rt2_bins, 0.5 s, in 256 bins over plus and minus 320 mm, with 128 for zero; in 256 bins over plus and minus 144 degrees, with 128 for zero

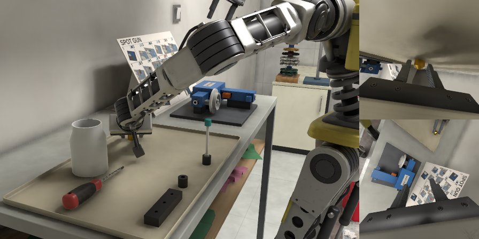R 441 20 334, 18 39 -90, 44 79 43, 54. L 439 417 22, 62 -54 -58, 66 75 0, 40. Base. Camera -328 1050 391, 64 -70 -31, -74 -68 1

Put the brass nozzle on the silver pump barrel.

0 128 128 128 128 128 128 130 128 128 128 128 128 128 210 128 128 128
